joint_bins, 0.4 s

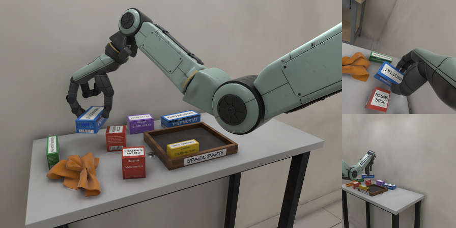R joints -1 46 74 25 -89 -36, 796 116 103, 3 2 -100, 73 68 3, 47, tips 20 19 148, 31 86 149, 8 86 150, -13 48 73. Torso joints 586. Camera 186 427 339, 65 -67 -35, -71 -70 1

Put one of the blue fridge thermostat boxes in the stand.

139 103 190 103 106 176 72 128 128 128 128 128 128 128 128 128 128 129 126 128
